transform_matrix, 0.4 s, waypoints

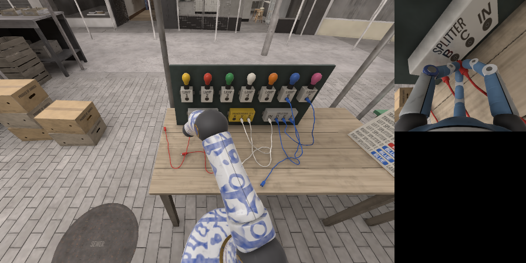R 756 141 109, 82 -19 -54, -57 -27 -78, 9, tips 0 -9 145, 13 6 146, -14 5 146. Base. Head 0 46. Camera 21 151 775, 70 0 -72, 0 -100 0
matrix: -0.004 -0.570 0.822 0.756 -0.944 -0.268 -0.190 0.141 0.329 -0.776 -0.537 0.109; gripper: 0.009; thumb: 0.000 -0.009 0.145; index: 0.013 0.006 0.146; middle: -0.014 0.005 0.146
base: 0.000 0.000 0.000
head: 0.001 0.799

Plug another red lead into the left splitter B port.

matrix: -0.001 -0.531 0.848 0.758 -0.944 -0.278 -0.176 0.140 0.329 -0.801 -0.501 0.108; gripper: 0.000; thumb: 0.000 -0.005 0.143; index: 0.002 0.002 0.141; middle: -0.003 0.002 0.142
